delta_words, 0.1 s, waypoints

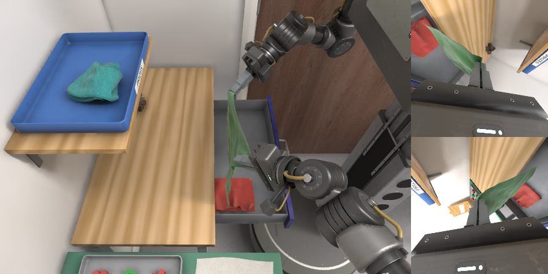R 76 554 608, -69 52 -50, 43 85 30, 2. L 71 564 361, -63 54 55, -47 -84 29, 2. Base. Camera 1557, -2 79 61, 100 2 0

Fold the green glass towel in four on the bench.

R right 2 down 10 away 10 cw 2 close 1 L tipnear 3 ccw 1 tipleft 3 close 1 B501500500
